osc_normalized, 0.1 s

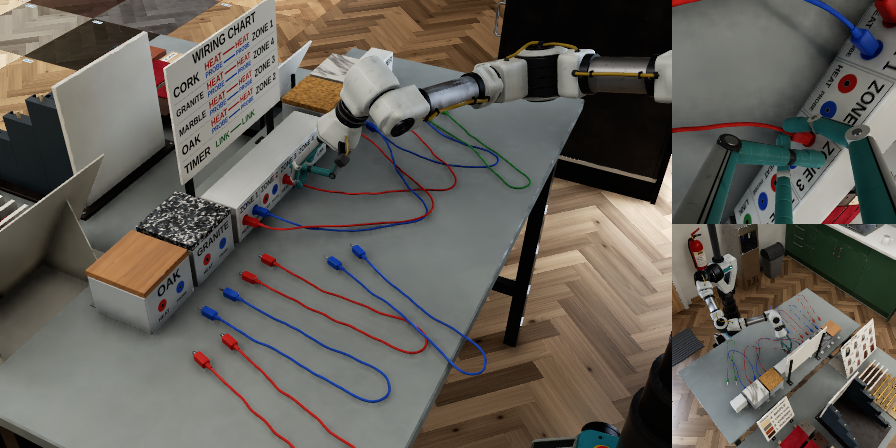R 786 -94 44, 49 -4 -87, 87 -7 49, 23, tips 0 37 173, 6 2 200, -9 5 201. Base. Camera 284 1056 936, 27 -73 -62, -94 -35 0

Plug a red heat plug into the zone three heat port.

[0.000, 0.000, 0.000, 0.000, 0.000, 0.000, 0.66, 0.000, 0.000, 0.000, -0.003, 0.007, 0.003, 0.015, -0.013, -0.009, 0.000, 0.000, 0.000]
